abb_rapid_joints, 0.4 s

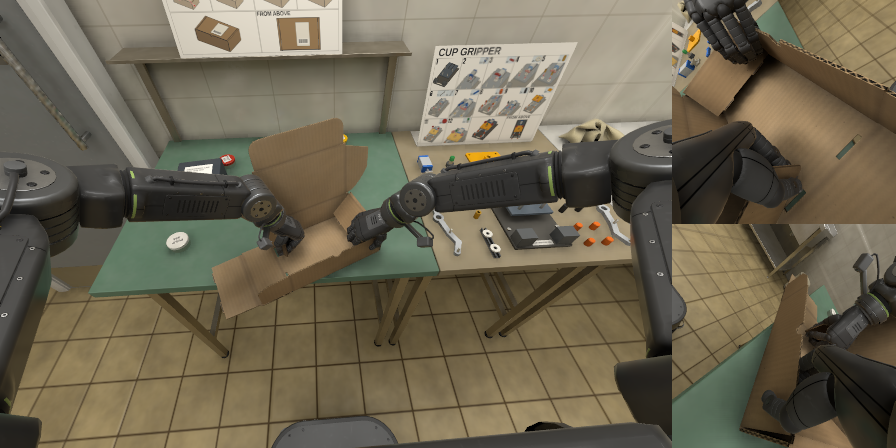R joints 96 37 -128 97 113 -23 -59, 507 -110 895, 26 -8 -96, -6 99 -9, 12, tips 26 34 99, 16 57 104, 4 60 104, -11 65 102, -23 67 92. L joints 90 26 -122 86 91 -40 -11, 519 92 865, -5 33 -94, -34 88 33, 0, tips 15 -29 105, 17 -41 105, 4 -41 104, -10 -41 102, -23 -39 92. Torso joints 772. Base. Camera 123 -6 1437, 64 -5 -77, -7 -100 0
T_ROB_R: MoveAbsJ [96.3,37.4,-128.4,97.0,112.6,-23.1,-58.7], vmax, fine, tool0;
T_ROB_R: g_MoveTo 11.6;
T_ROB_R: Set_thumb [26.4,33.9,99.4];
T_ROB_R: Set_index [16.3,56.7,103.9];
T_ROB_R: Set_middle [3.7,59.6,104.1];
T_ROB_R: Set_ring [-10.8,64.7,102.2];
T_ROB_R: Set_little [-23.1,66.8,92.2];
T_ROB_L: MoveAbsJ [89.7,25.9,-121.6,85.9,91.5,-40.2,-10.8], vmax, fine, tool0;
T_ROB_L: g_MoveTo 0.0;
T_ROB_L: Set_thumb [15.0,-29.1,104.5];
T_ROB_L: Set_index [17.0,-41.3,105.1];
T_ROB_L: Set_middle [3.9,-41.4,103.8];
T_ROB_L: Set_ring [-9.9,-40.9,101.7];
T_ROB_L: Set_little [-23.0,-39.4,91.7];
Set_torso [771.8];
Set_base [0.0,0.0,0.0];

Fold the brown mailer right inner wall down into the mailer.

T_ROB_R: MoveAbsJ [94.1,39.5,-129.3,102.7,65.9,-15.2,-23.1], vmax, fine, tool0;
T_ROB_R: g_MoveTo 13.9;
T_ROB_R: Set_thumb [13.3,25.6,103.4];
T_ROB_R: Set_index [17.1,56.5,104.6];
T_ROB_R: Set_middle [3.7,58.7,105.2];
T_ROB_R: Set_ring [-10.8,54.8,102.2];
T_ROB_R: Set_little [-23.3,59.2,92.2];
T_ROB_L: MoveAbsJ [88.8,25.0,-121.8,84.2,93.1,-41.8,-12.4], vmax, fine, tool0;
T_ROB_L: Set_thumb [14.3,-46.6,98.6];
T_ROB_L: Set_index [16.8,-33.7,101.7];
T_ROB_L: Set_middle [3.9,-41.2,103.7];
T_ROB_L: Set_ring [-9.8,-40.7,101.6];
T_ROB_L: Set_little [-23.2,-39.5,91.8];
Set_torso [768.3];
Set_base [0.1,0.0,0.0];
